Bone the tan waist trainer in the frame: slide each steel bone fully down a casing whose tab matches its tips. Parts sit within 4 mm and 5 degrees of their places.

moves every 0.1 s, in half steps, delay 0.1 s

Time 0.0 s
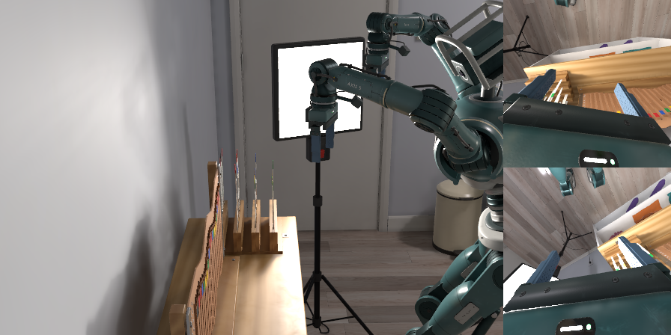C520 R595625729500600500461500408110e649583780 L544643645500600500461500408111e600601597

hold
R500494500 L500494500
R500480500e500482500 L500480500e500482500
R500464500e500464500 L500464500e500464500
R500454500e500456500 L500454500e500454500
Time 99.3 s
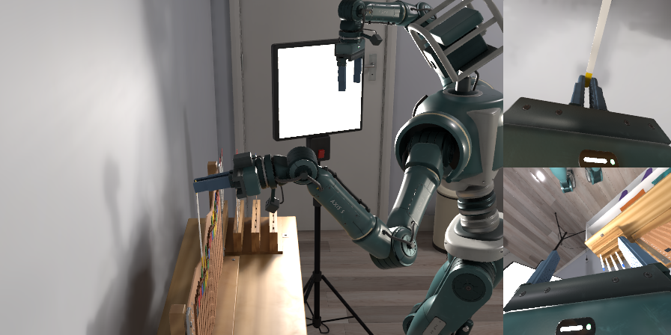C520 R571612707500600500451500413110e630571752 L468624548402518502498500400011e573668559

L500528502500502500509
L502540500
L502556500
L504578500e529544517
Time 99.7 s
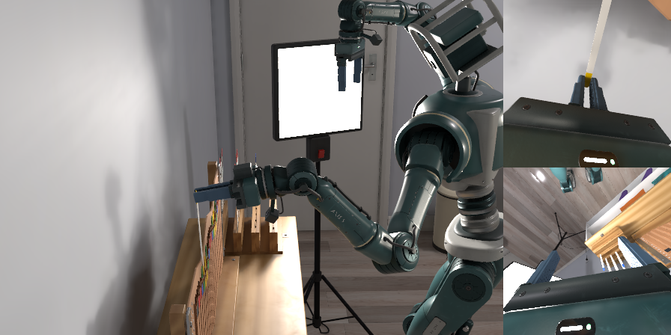C520 R571612707500600500451500413110e630571752 L469631548402517502497500400011e575673561

L506596500e537552522
L506602500e537552526
L504598500
L502582500
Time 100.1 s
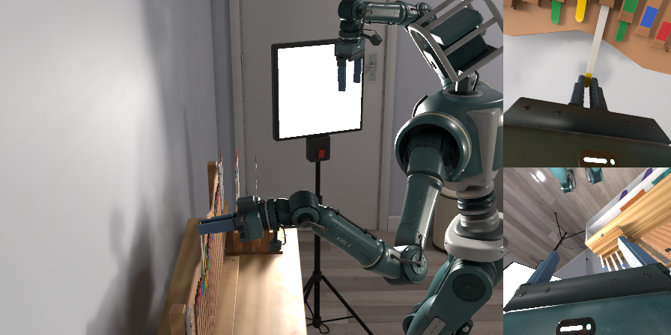C520 R571612707500600500451500413110e630571752 L470650548402517502497500400011e582683566

L502566500
L502548500
L500536500
L500526500
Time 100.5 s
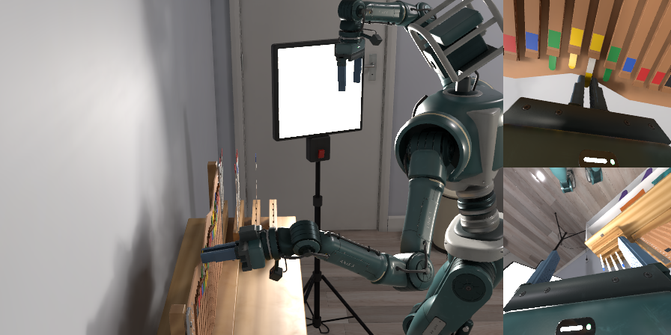C520 R571612707500600500451500413110e630571752 L470665548402517502497500400011e587689570

L500534500
L498530500
L498528498
L498512498
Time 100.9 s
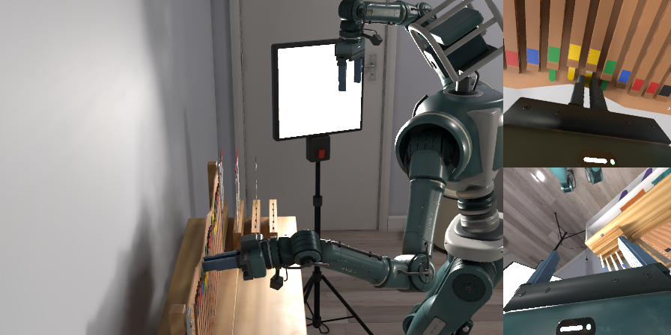C520 R571612707500600500451500413110e630571752 L471670548401517502497499400011e589691572

hold
hold
L512498501500498500510
L528494501
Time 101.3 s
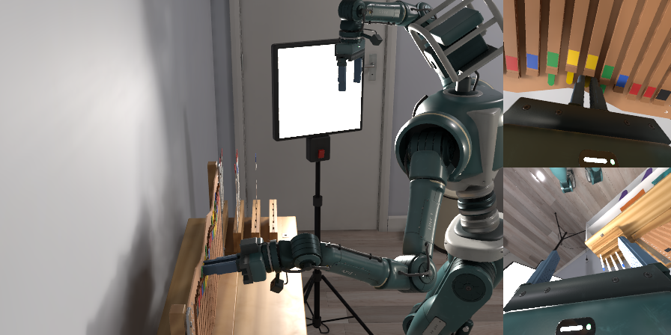C520 R571612707500600500451500413110e630571752 L471671548402517502498500400011e589691572

L544484504500500500500
L549476514
L538468540
L523458565
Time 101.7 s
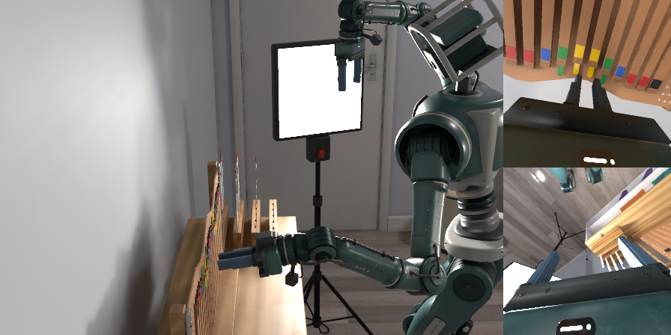C520 R571612707500600500451500413110e630571752 L480667550402517502498500400021e595693572

L510450585
L506448594
L504448596
L502448598
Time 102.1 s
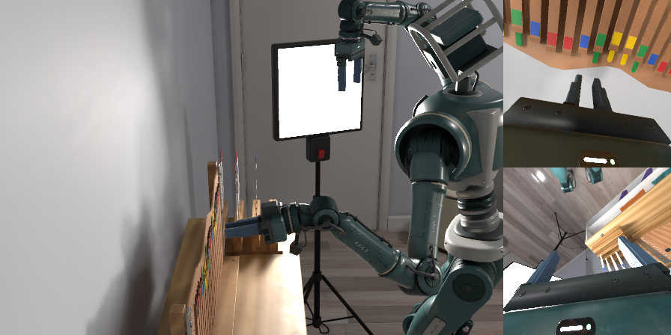C520 R571612707500600500451500413110e630571752 L482657569402517502498500400021e594696576

L502452598
L502452600
L502454602
L502458602
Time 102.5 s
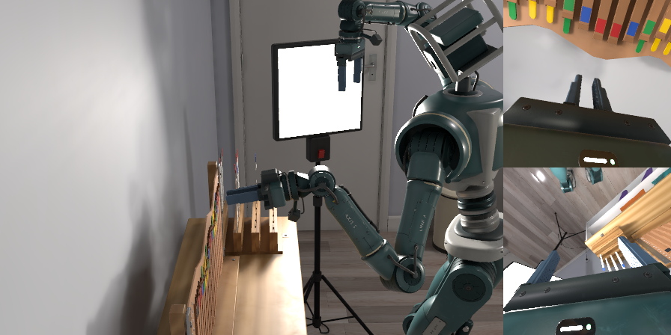C520 R571612707500600500451500413110e630571752 L483646591401517502498500400021e584696580

L504464602e437486529
L504466606e432482535
L501470608e434480539
L503476608
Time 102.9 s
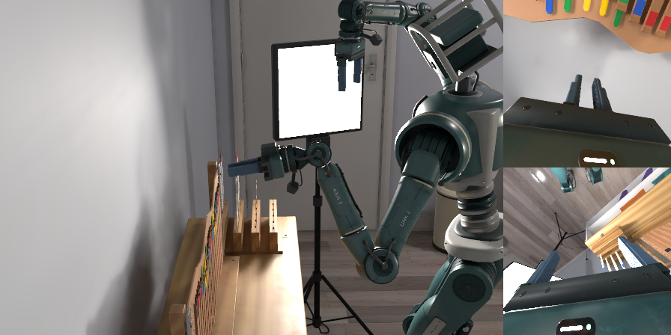C520 R571612707500600500451500413110e630571752 L483638613401517502498500400021e571693586

L508482606
L511488609
L523494609
L534500605
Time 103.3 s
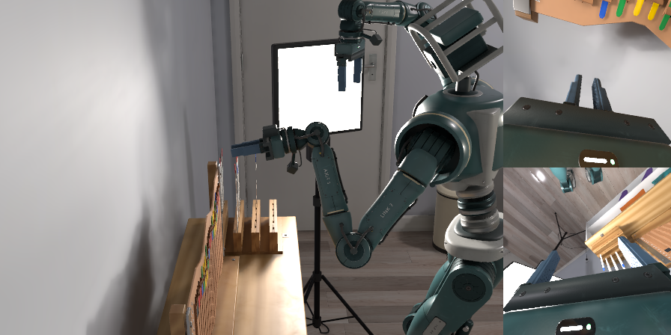C520 R571612707500600500451500413110e630571752 L485635637401517502498500400021e558689597

L542506602
L546512600
L546520600
L544524598e503504568
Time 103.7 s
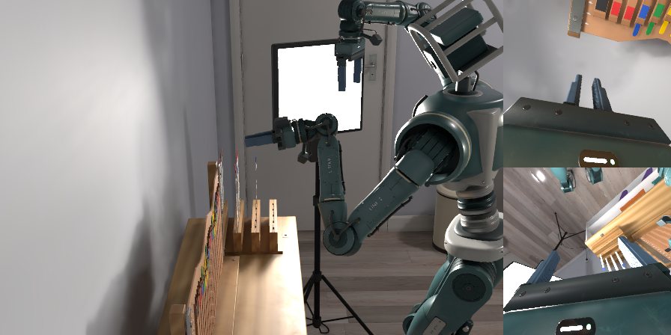C520 R571612707500600500451500413110e630571752 L495636659401517502498500400021e554689614

L542530598e509506564
L538534598e515506563
L528540599
L520542599500500500500
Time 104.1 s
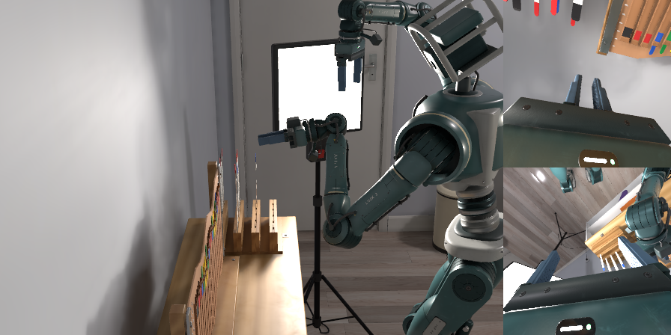C520 R571612707500600500451500413110e630571752 L503643680401517502498500400021e556691628

L512546599
L510550598
L508552598e520498551
L508554596e518494549
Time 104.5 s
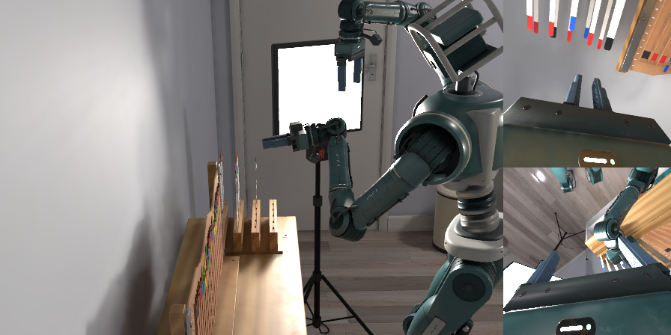C520 R571612707500600500451500413110e630571752 L506653702401517502498500400021e561692641

L508556594e522492551
L508556592e524490553
L508556590e524486553
L504554586
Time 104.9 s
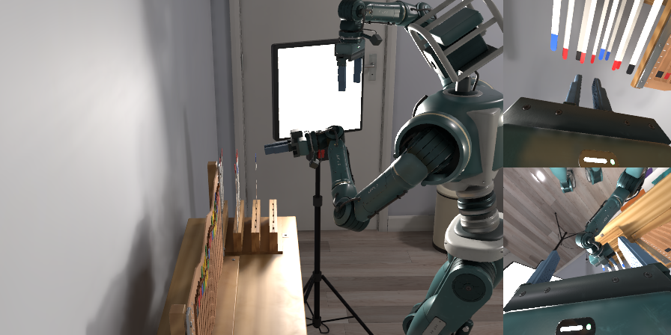C520 R571612707500600500451500413110e630571752 L508665722401516502498500400021e566690653

L499548574
L490538558
L473524535
L459512516
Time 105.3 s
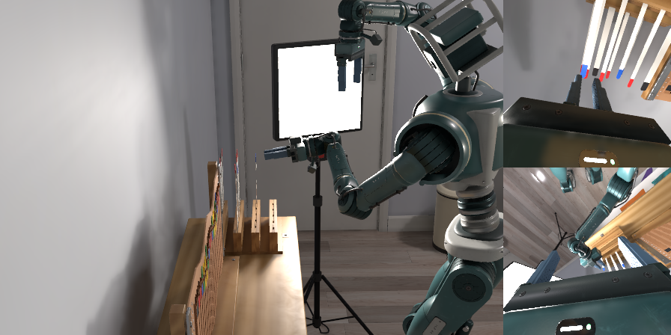C520 R571612707500600500451500413110e630571752 L507674737401516502498500400021e570685663

L462504504
L474500501
L486500499
hold
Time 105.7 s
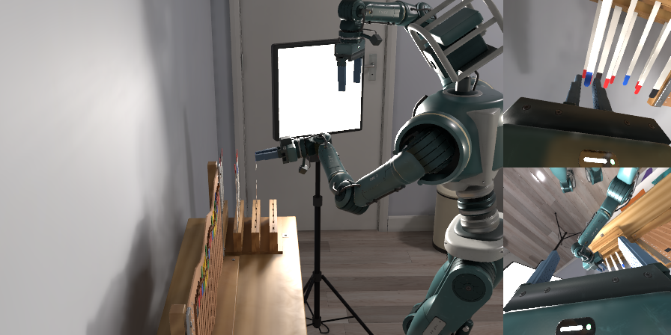C520 R571612707500600500451500413110e630571752 L500675738401517502498500400021e568682665

hold
hold
L500500500500500500479
hold
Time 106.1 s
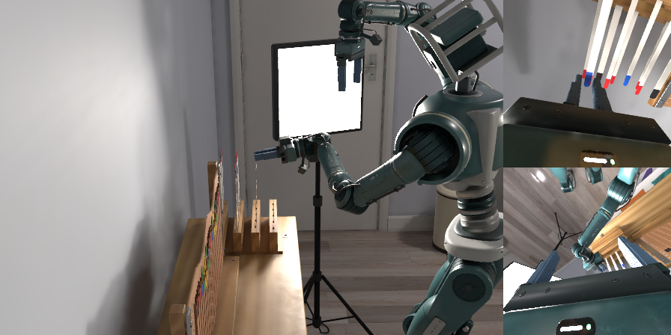C520 R571612707500600500451500413110e630571752 L500675738401517502498500400020e568682665

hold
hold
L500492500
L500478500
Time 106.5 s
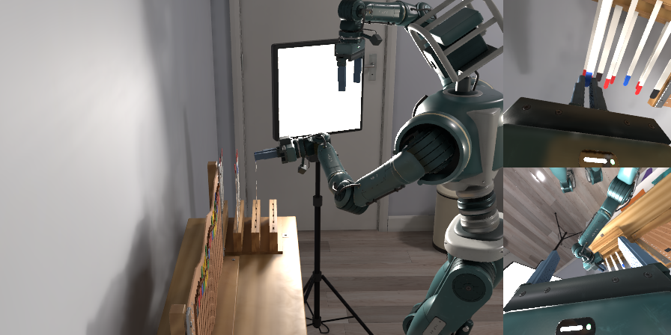C520 R571612707500600500451500413110e630571752 L500675738401517502498500400010e568682665

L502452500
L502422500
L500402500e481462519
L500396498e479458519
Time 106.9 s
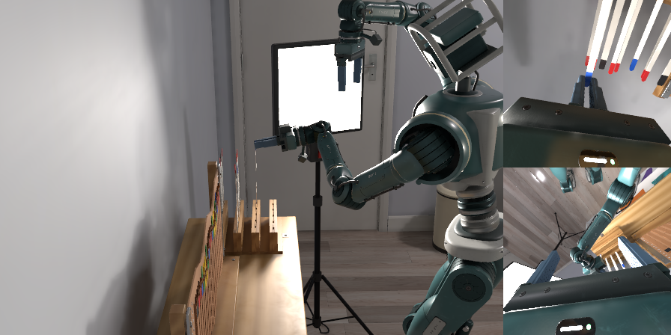C520 R571612707500600500451500413110e630571752 L500663738401517502498500400011e566679667

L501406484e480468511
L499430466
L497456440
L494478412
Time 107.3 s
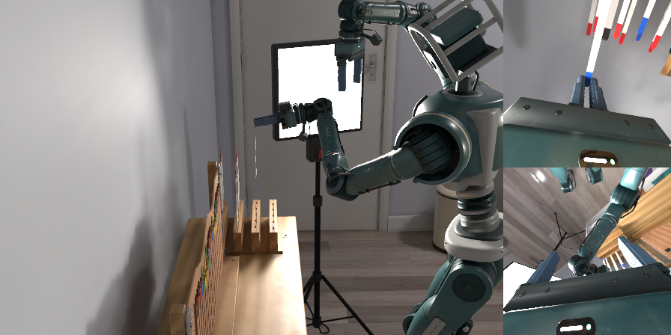C520 R571612707500600500451500413110e630571752 L500645733401517502497500400010e562673668

L492494394
L495500388e479542423
L495502386e481538419
L493502386e487534419
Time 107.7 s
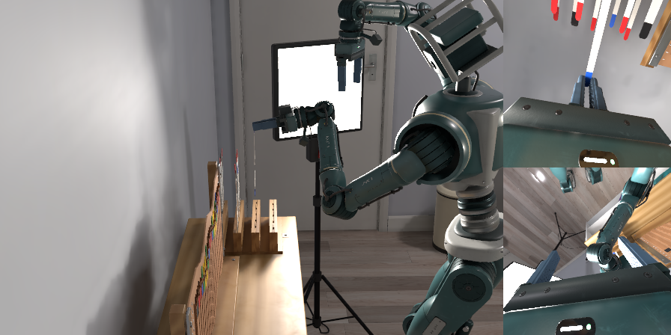C520 R571612707500600500451499413110e630571752 L499643711401517503497500400010e558681655

L493502386e491532418
L493502386e496528416
L489502387e498522414
L483502387e500516412
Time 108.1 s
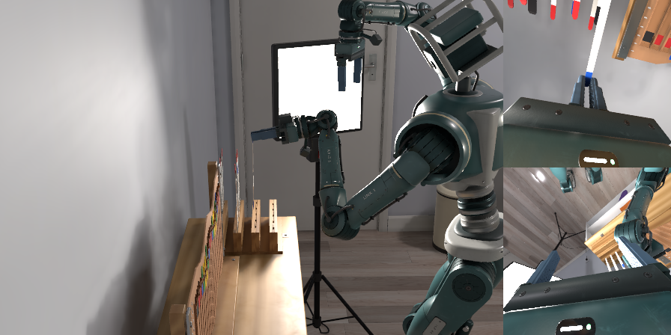C520 R571612707500600500451499413110e630571752 L497643686401517503497500400010e556688637

L477500391e502512410
L470500393e506508410
L468500393e510504408
L467500391e516500407
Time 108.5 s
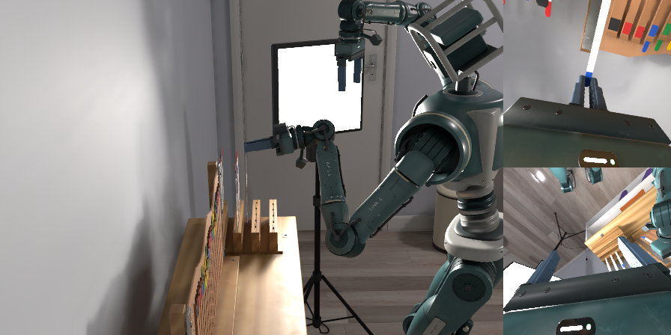C520 R571612707500600500451499413110e630571752 L492643662401517502498500400010e556691617

L468500393e522496409
L468500393e528494411
L473498391
L477496391
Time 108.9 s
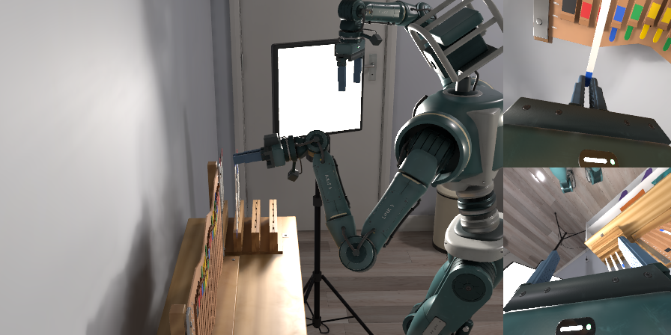C520 R571612707500600500451499413110e630571752 L485643639401517502498500400010e561691597

L482482395
L486460401
L488436415
L489418427500500498500
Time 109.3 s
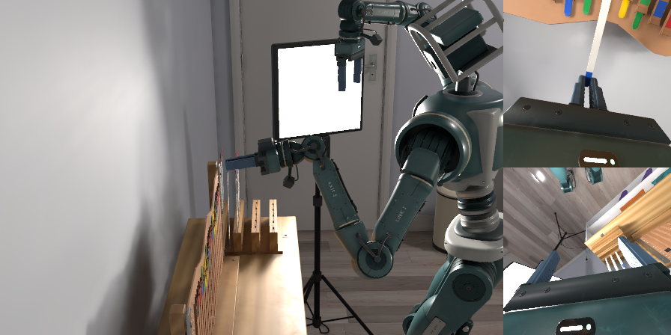C520 R571612707500600500451500413110e630571752 L481637617401517502498500400010e567688582

L491408436
L493408438e465432467
L490414442e473432467
L488426451
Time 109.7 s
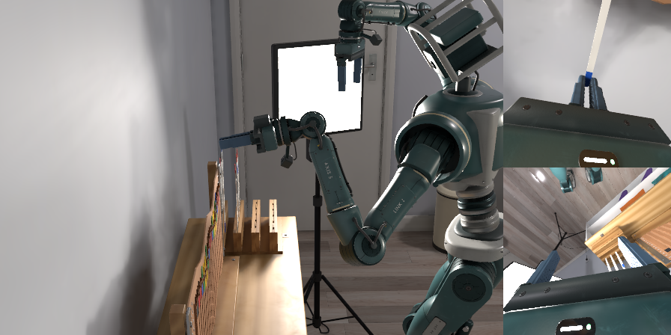C520 R571612707500600500451500413110e630571752 L479618603402518502498500400010e559675575

L478446463
L465472475
L461490482500500502500
L468498491
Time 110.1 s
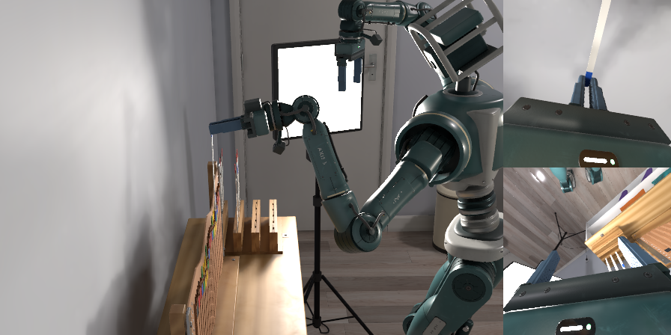C520 R571612707500600500451500413110e630571752 L473608595402518502498500400010e556664571

L482500495
hold
L498500500
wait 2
L500508500500500502509
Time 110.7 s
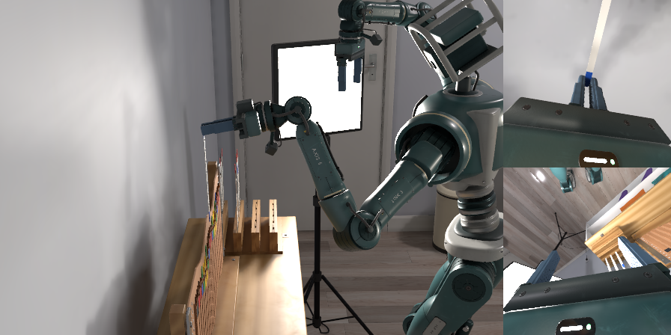C520 R571612707500600500451500413110e630571752 L470608594402518502498500400010e555663571

L500516500
L498524502
L500528502500500500509
L502538502
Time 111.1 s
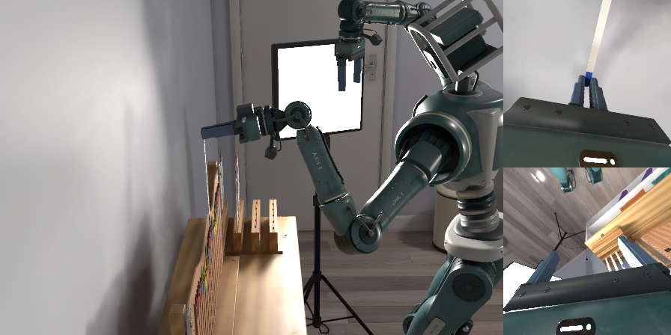C520 R571612707500600500451500413110e630571752 L470611594401517502498500400011e556666572

L502554500
L502576500
L502594500
L504602500
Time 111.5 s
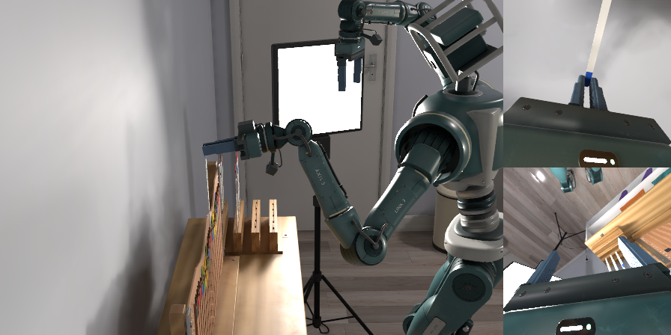C520 R571612707500600500451500413110e630571752 L470623594401517503497500400011e561676575

L504604500
L504600500500500498500
L504596500
L502580500
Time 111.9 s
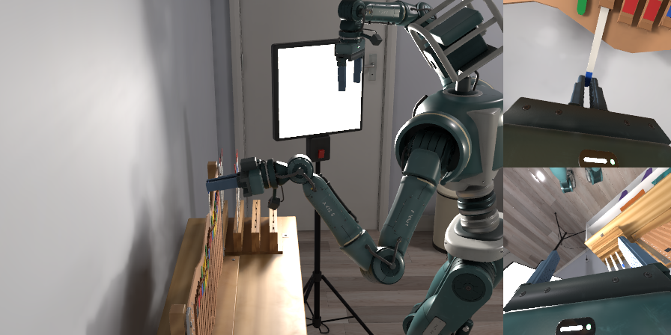C520 R571612707500600500451500413110e630571752 L471645595402517503497500400011e574691580

L502566500
L502546500
L500532500
L500526502
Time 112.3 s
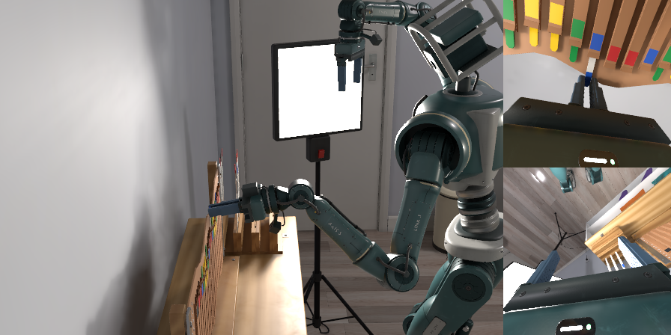C520 R571612707500600500451500413110e630571752 L472659594402518503497500400011e583697584

L500526502
L500530500
L498526500
L498512500
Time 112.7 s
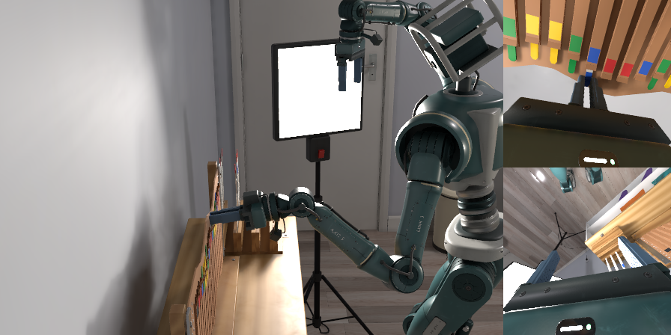C520 R571612707500600500451500413110e630571752 L472664595401517503497500400012e586699585

hold
hold
L512498501500500500514
L528494501
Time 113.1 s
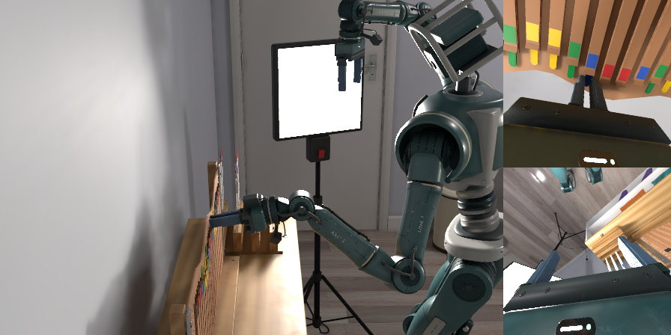C520 R571612707500600500451500413110e630571752 L472666595402518503497500400011e586699585

L544486504
L550476510
L539458528
L524440547
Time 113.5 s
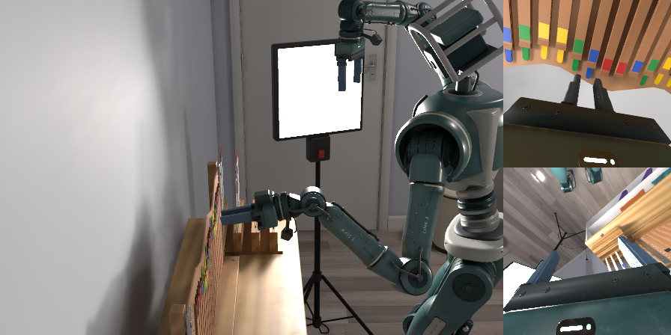C520 R571612707500600500451500413110e630571752 L480663596402517503497500400025e591701585

L511426565
L505422574
L501422578
L501428582
